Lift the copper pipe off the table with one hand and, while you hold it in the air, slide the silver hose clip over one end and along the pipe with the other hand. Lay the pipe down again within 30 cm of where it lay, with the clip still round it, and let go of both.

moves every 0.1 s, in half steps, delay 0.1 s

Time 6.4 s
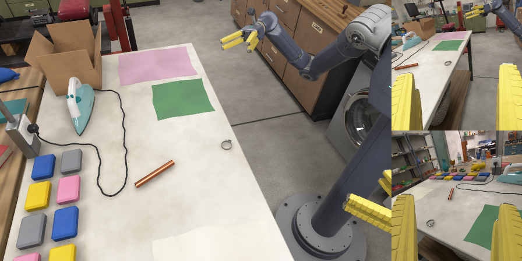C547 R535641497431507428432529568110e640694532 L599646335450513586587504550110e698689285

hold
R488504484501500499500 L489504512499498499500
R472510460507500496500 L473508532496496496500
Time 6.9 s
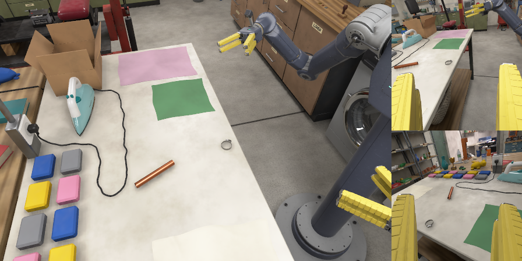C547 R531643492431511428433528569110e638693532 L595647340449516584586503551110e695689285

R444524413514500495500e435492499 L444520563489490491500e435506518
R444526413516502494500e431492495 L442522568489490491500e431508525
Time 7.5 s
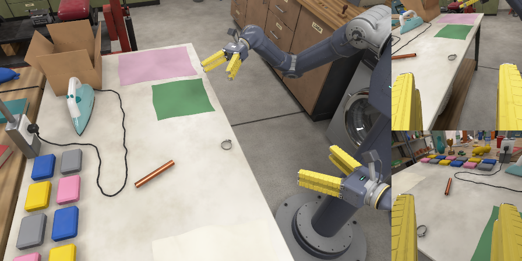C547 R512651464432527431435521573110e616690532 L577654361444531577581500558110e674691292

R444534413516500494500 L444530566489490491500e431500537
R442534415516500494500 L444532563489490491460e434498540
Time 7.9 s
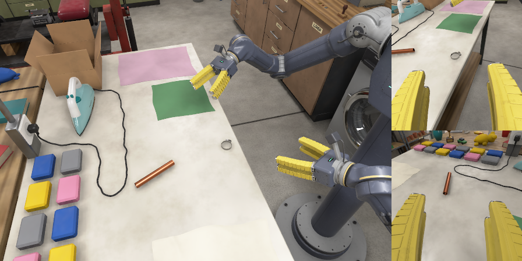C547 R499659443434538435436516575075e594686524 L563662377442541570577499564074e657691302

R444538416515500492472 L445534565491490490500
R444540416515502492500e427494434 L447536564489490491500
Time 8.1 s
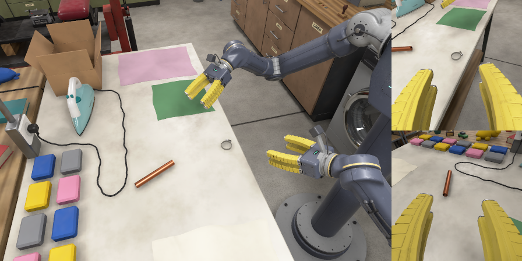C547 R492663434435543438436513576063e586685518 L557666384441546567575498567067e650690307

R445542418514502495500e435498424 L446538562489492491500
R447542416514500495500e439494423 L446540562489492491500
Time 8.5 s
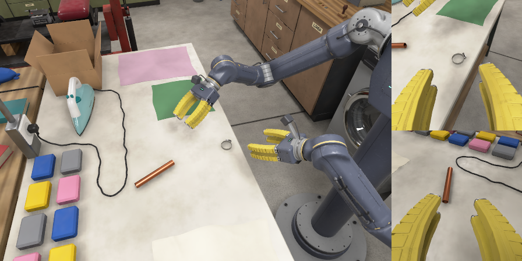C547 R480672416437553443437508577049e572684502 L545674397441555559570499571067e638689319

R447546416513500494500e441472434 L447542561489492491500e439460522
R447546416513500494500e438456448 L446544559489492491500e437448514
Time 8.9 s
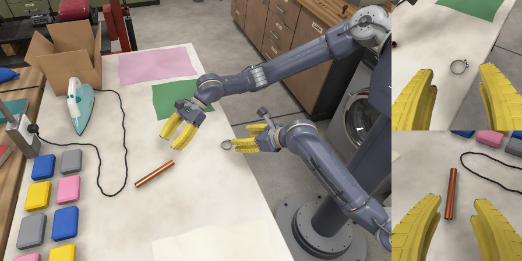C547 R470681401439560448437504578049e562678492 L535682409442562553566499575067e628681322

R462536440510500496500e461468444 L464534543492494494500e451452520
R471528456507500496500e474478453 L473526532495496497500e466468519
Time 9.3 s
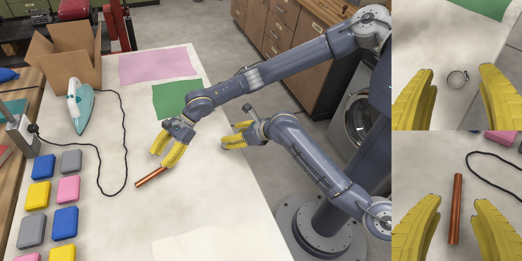C547 R463688390441565452437500578049e554671481 L528688417442566547564500577067e618672327

hold
R501500499
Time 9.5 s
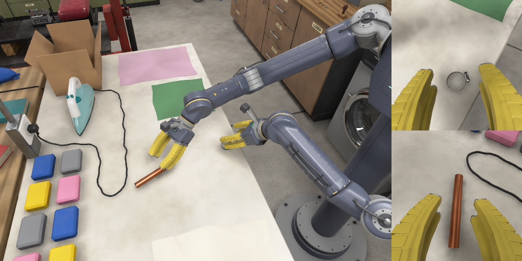C547 R462688389441566453437500578049e553670479 L528689418443567547563500577067e617671327

R501502499
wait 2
R500502500
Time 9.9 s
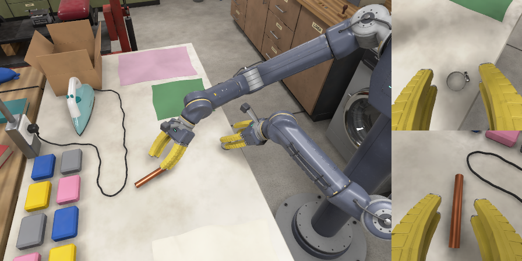C547 R462688389441566453437500578049e553671479 L528689418443567547563500577067e617671327

hold
hold
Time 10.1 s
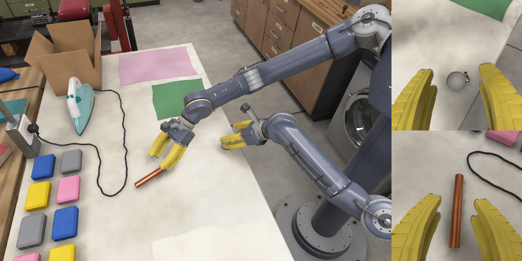C547 R462688389441566453437500578049e553671479 L528689418443567547563500577067e617671327

R499504499 L499504501500498500500
R490524495e496494498 L490522509500494500500e495496507
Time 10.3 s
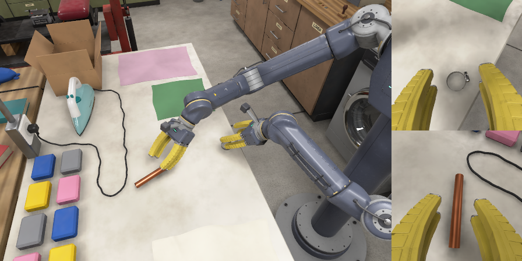C547 R462688389441566453437500578049e553671479 L528689418442567547563500577067e617671327

R482544489e496494493 L481540515500488500500e493498517
R478548490 L478546514500486500500e493502522
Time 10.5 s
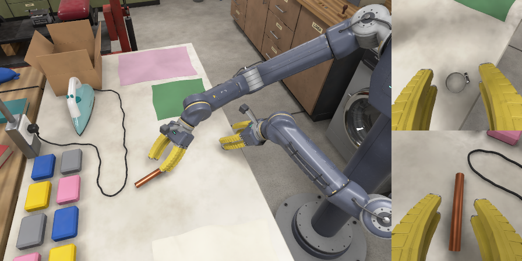C547 R461692388441566453437500578049e553670479 L526692419441567545561500579067e617671328

R484540491 L482540513500488500500e489492515
R490530495 L488530508500492500500e490488504
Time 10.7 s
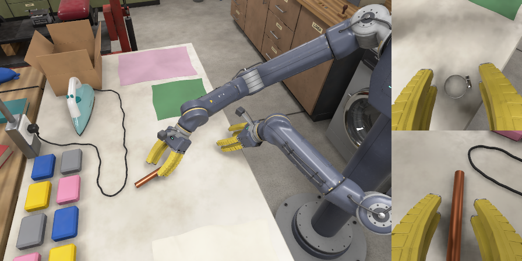C547 R459697387441566453437500578049e553670477 L524697421439567542557500582067e616671331

R496522498500500500461 L494520503500496500477e496494501
R499512499 L500512500
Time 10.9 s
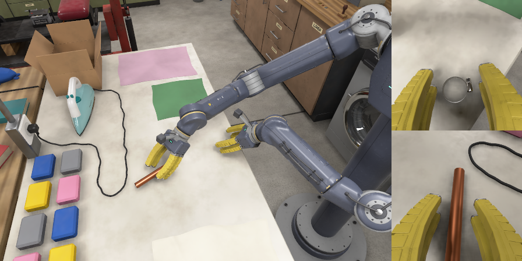C547 R458700386441566453437500578049e553671475 L523700421438567541555500584067e615670331

R500506500 L500508500
R500506500
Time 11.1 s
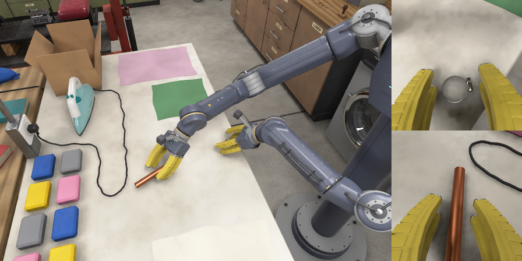C547 R458700386441566453437500578043e553672475 L523701421438567541554500584063e615670332

hold
L500504500
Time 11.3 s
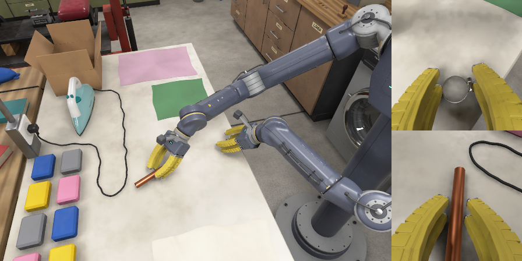C547 R458700386441566452437500578020e553672475 L523701421438567541554500584048e615670332

hold
L500504500500500500494
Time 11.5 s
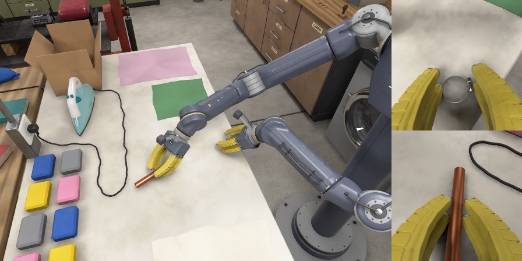C547 R458700386441566452437500578018e553672475 L523701421438567541554500584047e615670332

hold
hold
R501492501500498500500 L497492497506500497500
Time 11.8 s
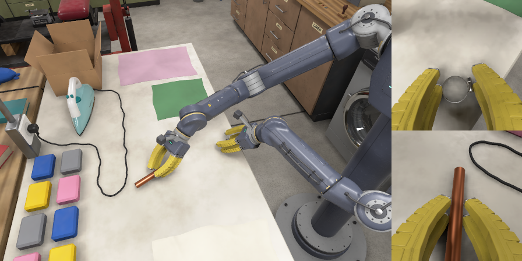C547 R458700386441566452437500578018e553672475 L523701421438567541554500584047e615670332

R505478503500494500500 L496478493512496495500
R511458503500488500500 L488460481520492493500
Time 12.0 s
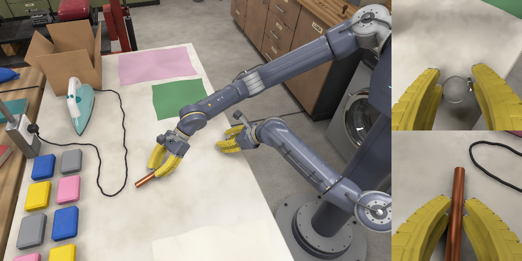C547 R458699386442566451436500577018e553671476 L522699421438566543553495584047e615670331

R517448504500482500500 L483452469527490492500
R521448505500480500500 L474454453532490490500
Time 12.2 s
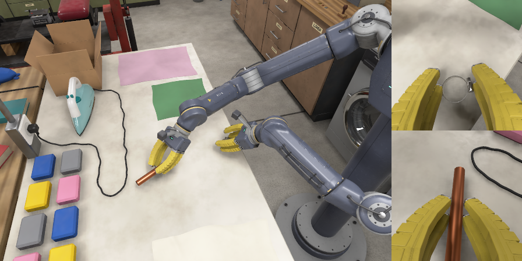C547 R460695387444565449433500574018e552670477 L521695419439565545551488585047e615670330

R528454507499478501500 L468460443533488489500
R531460507497480500500 L464464436533488489500
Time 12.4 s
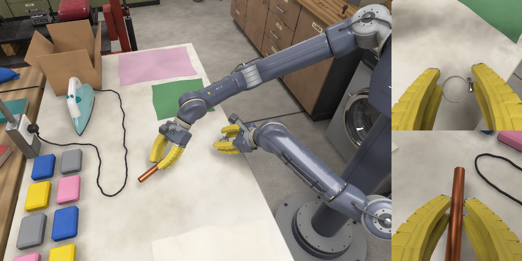C547 R462689387448565445427500569018e551667481 L518690413439561551547476585047e617670327

R529466509499480499500 L463468431533488489500
R528470507500480500500 L462472427533488489500
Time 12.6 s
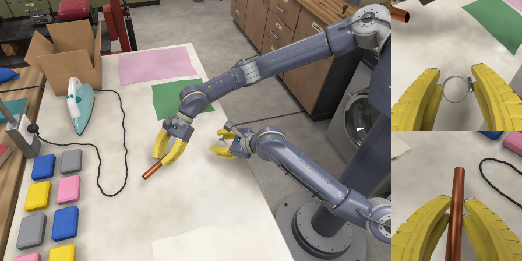C547 R465685388452565441422500563018e551665485 L514686406440558555541464583047e618671324

R528474507500480500500 L463476429533488489500
R529478509499478499500 L463480429533488489500
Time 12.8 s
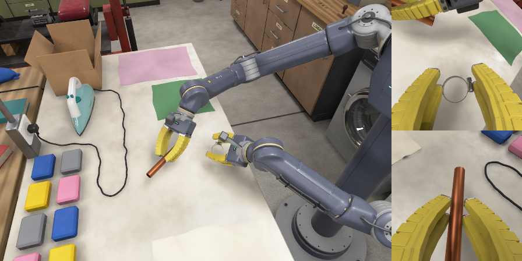C547 R469682389456565438418500557018e550663488 L510683398440553560536452580047e619671322

R529480509499478499500 L463482429533488489500
R528484507499480501500 L463486431532488490500
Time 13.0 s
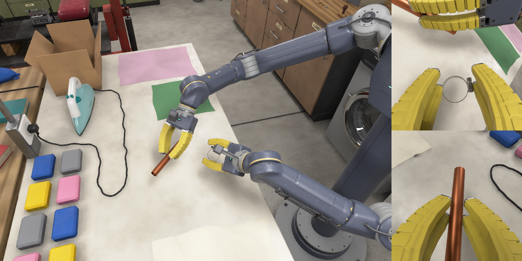C547 R472680390462565434414500550018e550661491 L506681390439548563530440574047e620671320

R528486507499480501500 L463488431533488489500
R528490507500480500500 L465490437533488489500
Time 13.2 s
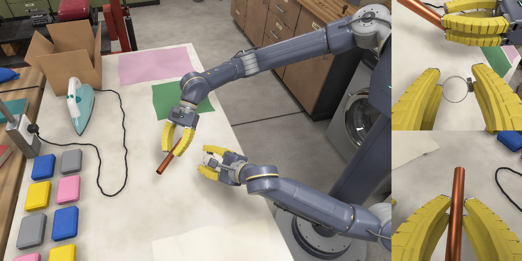C547 R475679391466564431410500544018e550660494 L502680383438542566525431568047e620671320

R528490510500480500500 L466490442532486490500
R529492509499480499500 L469492447532486490500
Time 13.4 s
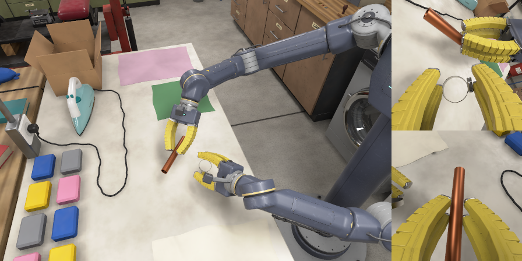C547 R478677391471564429407500537018e550659496 L498678376437537569519422559047e620670320

R531494507499480499500 L471496453533488489500
R529496509500480500500 L474496462532488488500
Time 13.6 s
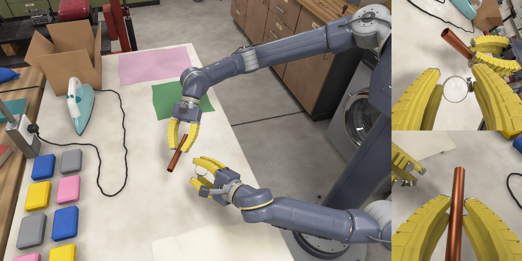C547 R482677393478564426404500528018e551658499 L494678369435529570512412547047e619670322

R529498509500480500500 L476496470532488488500
R529498509499480499500 L481496479533486489500
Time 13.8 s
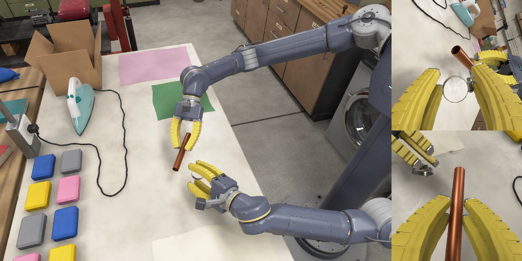C547 R484676393482564425403500523018e551657500 L492677367434525571507408539047e618670322

R528500507499480499500 L485500486533486489500
R525500507499480501500 L490498498533488489500
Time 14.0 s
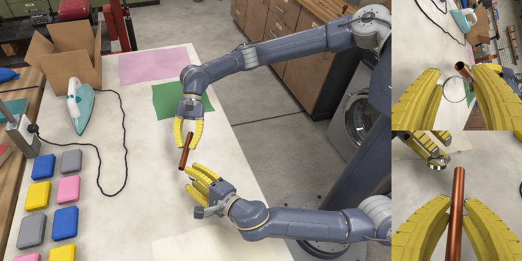C547 R487676394488564424401500516018e551657501 L491677364431519570501404528047e617670324

R522500507499480501500 L493498507530488489500
R517500504500482500500 L495500507526490490500
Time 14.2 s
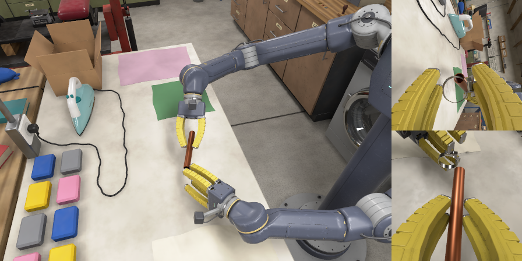C547 R490676395493563423400500508018e551656502 L489677365429514569496401516047e617671327

R511498503500486500500 L498498507522492494500
hold
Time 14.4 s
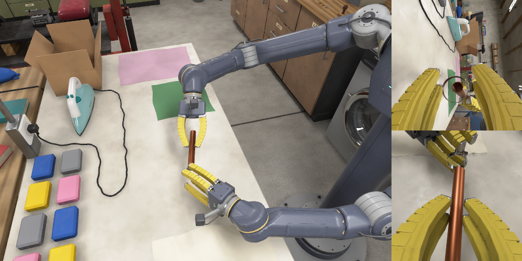C547 R492676395498563423400500502018e551656503 L489677365427510568492400506047e618673329

R501498501 L501500501504498499500
hold
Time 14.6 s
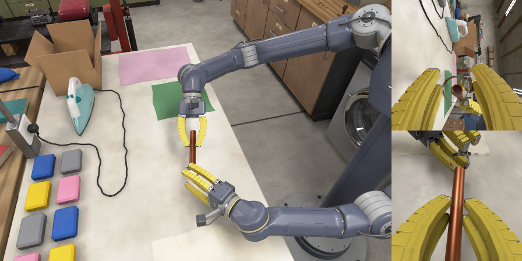C547 R492676396500563422400500500018e551655503 L489677366426508567492400503047e619675331

L500500500
L500500503
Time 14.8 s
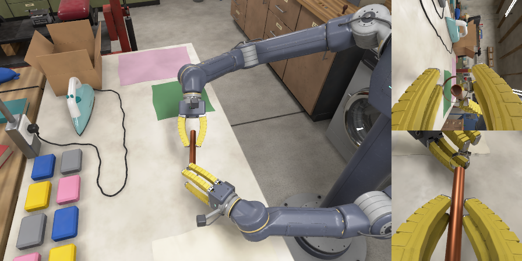C547 R492676396499563423400500500018e551655503 L489677366426508567491400502047e619675331

L498500515
L498502531
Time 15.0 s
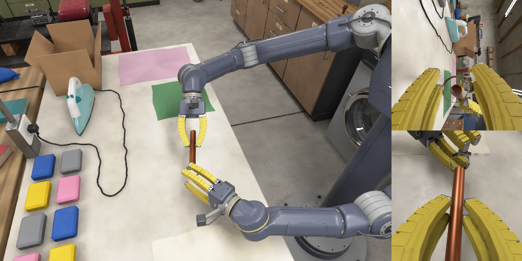C547 R492676396499563423400500500018e551655503 L489677366426508567491400502047e619675331

L499502547
L498502555
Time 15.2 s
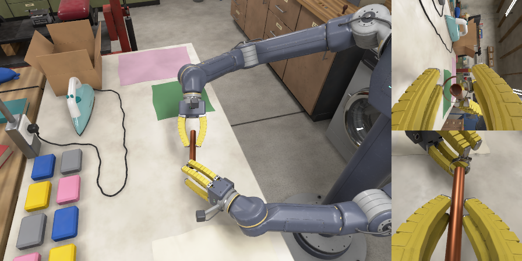C547 R492676395499563423400500500018e551655503 L489677372426508567491400502047e619676334

L500504559e499512538
L500508554
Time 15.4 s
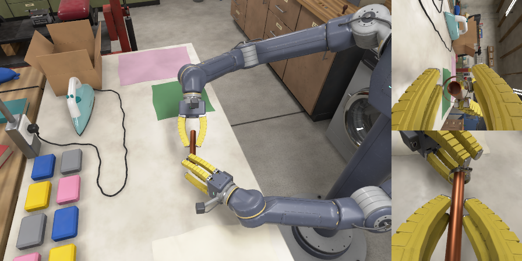C547 R492676395499563423400500500018e551655503 L489677378426508567491400503047e619677337

L500508543
L501508528500500500531
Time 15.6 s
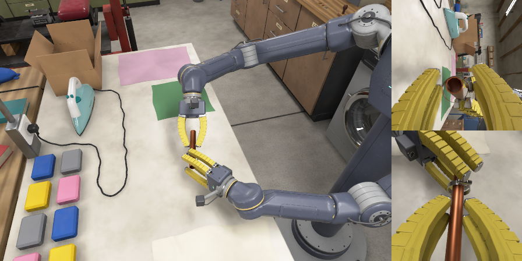C547 R492676396499563423400500500018e551655503 L489678382426508567491400502047e619678339

L501506516
hold
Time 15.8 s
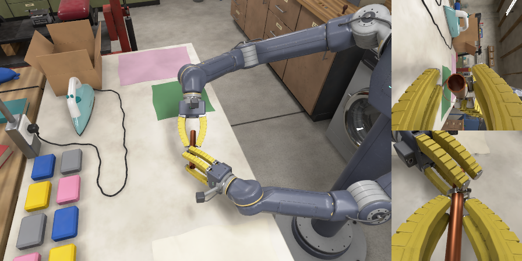C547 R492676395499563423400500500018e551655503 L489679385426508567491400502047e619678342

L500500500
hold
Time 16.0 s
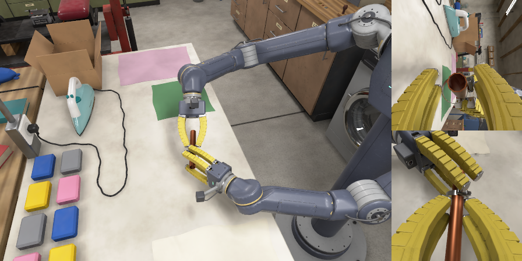C547 R492676395499563423400500500018e551655503 L489679385426508567491400502058e619678342

hold
hold
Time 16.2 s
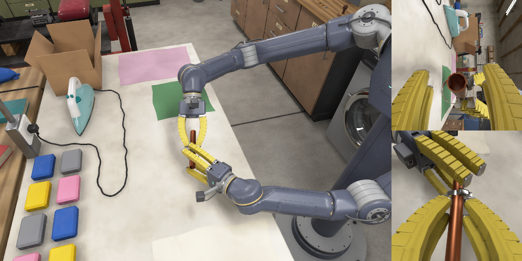C547 R492676396499563423400500500018e551655503 L489679385426508567491400502079e619678342

hold
hold
R500502500 L515500487
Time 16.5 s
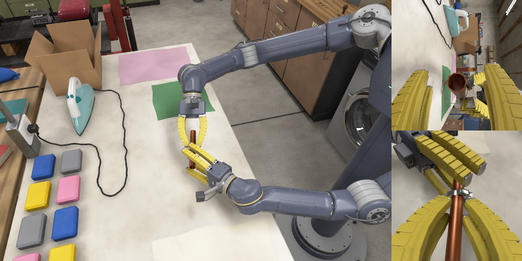C547 R492676396499563423400500500018e551655503 L489679385426508567491400502079e619678342

R500508500 L531498472
R501520499 L549496456
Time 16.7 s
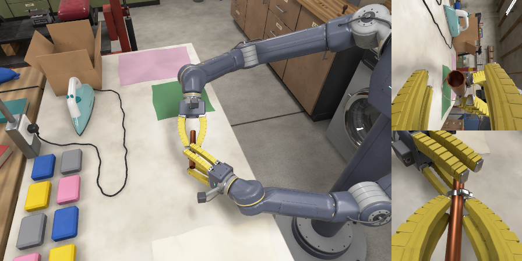C547 R492677396499563423400500500018e551655503 L491679383426508567491400503079e620679341

R500536500 L558492448
R500552500 L564488443
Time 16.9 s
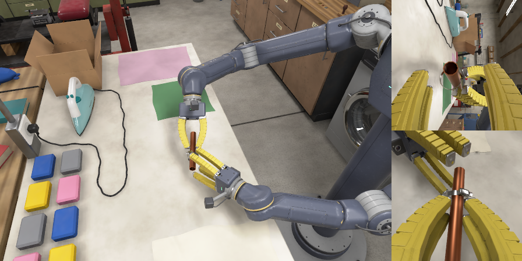C547 R492679395500563423400500500018e551656503 L497678378426508566491400503079e624683336

R500564500e515532489 L563484444
R500564500e516536488 L555480451
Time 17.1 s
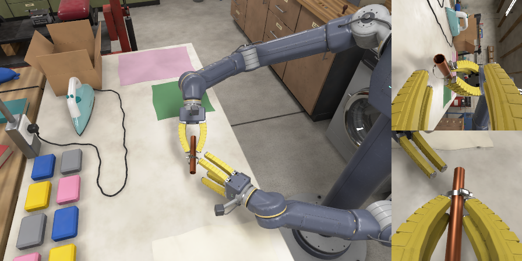C547 R492687395500563422400500500018e553660501 L505676370426509566491400503079e634688326

R500558500497500500500e516532491 L545478460
R500546500494500500500 L531478472
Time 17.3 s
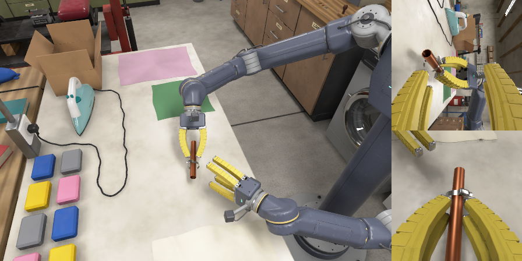C547 R492692395500563422400500500018e554662501 L509675367426508566491400503079e636689324

R500534503493500501540 L521484481
R501520501494500500500 L510492491
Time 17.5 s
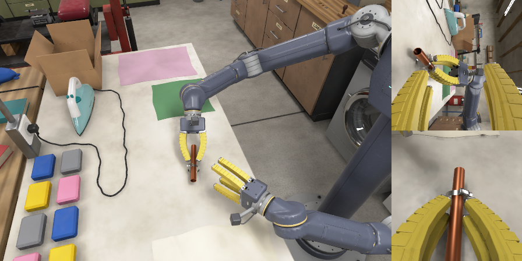C547 R492698396500560420400500500018e556666500 L513672364426508567491400503079e640690319

R500510500497500500500
hold
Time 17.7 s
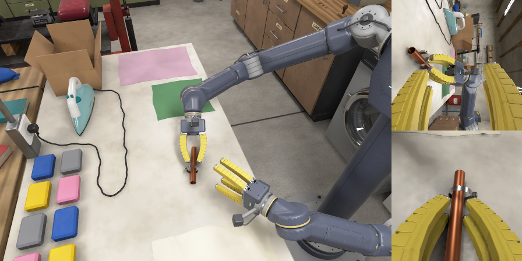C547 R492699396500559419400500500034e557667500 L513672363426508567491400502079e640690319

R500502500
hold
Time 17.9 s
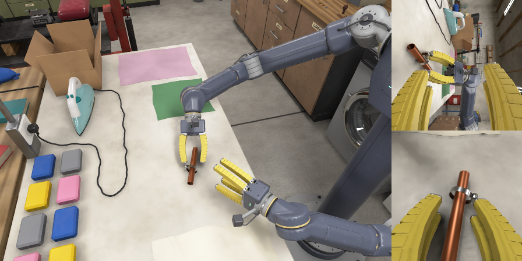C547 R492699396500559419400500500059e557667500 L513672363426508567491400502079e640690319

hold
hold
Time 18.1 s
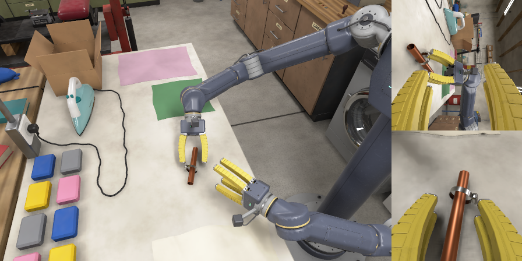C547 R492699396500559419400500500059e557667500 L513672363426508567491400502079e640690319

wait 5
R500484506
R501466513
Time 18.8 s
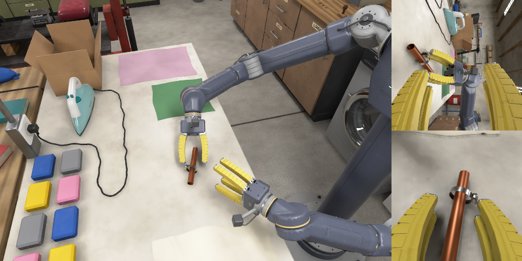C547 R492698396500559419400500500059e557667500 L513672363426508567491400502079e640690319

R500444524
R499430535
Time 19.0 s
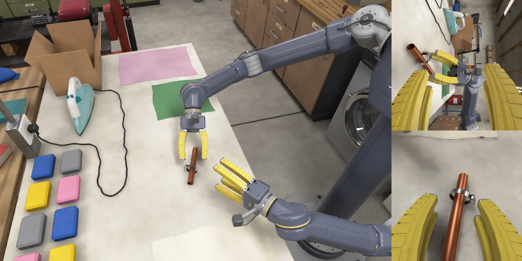C547 R492692398500559420400500500059e556664503 L513672363426508567491400502079e640690319

R498424542
R499430544
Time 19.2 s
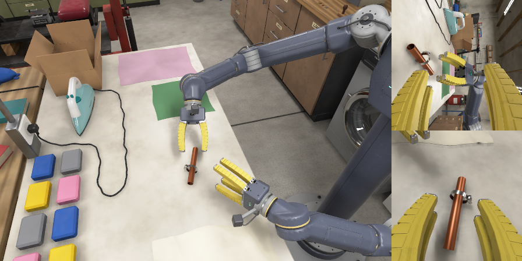C547 R492684403499559420400500500059e556660508 L513672363426508567491400502079e640690319

R501448537
R501466526
